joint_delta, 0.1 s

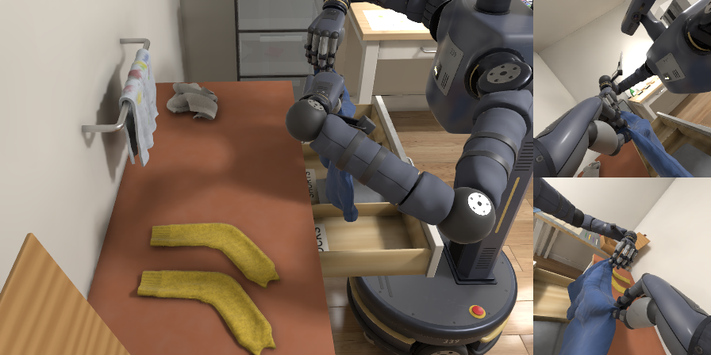R joints 93 43 -72 126 87 -50 20, 412 19 987, 12 32 -94, 33 88 34, 1, tips 15 37 125, 22 52 126, 6 53 127, -12 47 121, -28 49 109. L joints 62 60 -45 98 152 -84 -67, 414 188 987, -20 -61 -77, 24 73 -64, 0, tips 15 -37 123, 21 -49 125, 4 -47 125, -13 -47 122, -28 -49 110. Torso joints 532. Base. Camera 573 1121 1550, -1 -77 -63, -100 1 0

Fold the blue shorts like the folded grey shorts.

R493500497495497504492499t505545474i497474487m499486492r500500500l500500500 L497496498495495501496500t506462479i496524487m502511493r500499500l500500500 B500500500
